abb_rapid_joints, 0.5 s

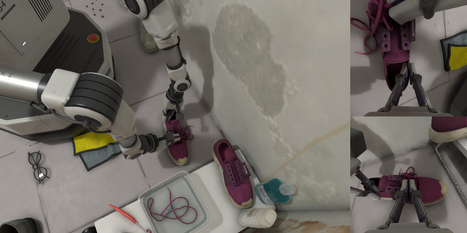R joints 94 -7 93 141 -52 14, 605 -77 92, 56 57 -60, 59 -78 -18, 2. L joints 96 -20 75 51 -30 -87, 537 6 63, -11 -34 -93, -85 -45 27, 4. Torso joints 30. Camera 648 -360 947, -8 40 -91, 95 32 5
T_ROB_R: MoveAbsJ [94.0,-7.0,92.7,141.1,-52.5,14.4], vmax, fine, tool0;
T_ROB_R: g_MoveTo 2.2;
T_ROB_L: MoveAbsJ [96.2,-20.2,74.7,51.1,-30.3,-87.1], vmax, fine, tool0;
T_ROB_L: g_MoveTo 3.6;
Set_torso [30.1];

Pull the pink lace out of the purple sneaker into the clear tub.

T_ROB_R: MoveAbsJ [95.7,-6.8,94.1,140.6,-52.2,14.8], vmax, fine, tool0;
T_ROB_R: g_MoveTo 0.0;
T_ROB_L: MoveAbsJ [96.3,-20.0,75.0,52.4,-30.1,-88.3], vmax, fine, tool0;
T_ROB_L: g_MoveTo 0.4;
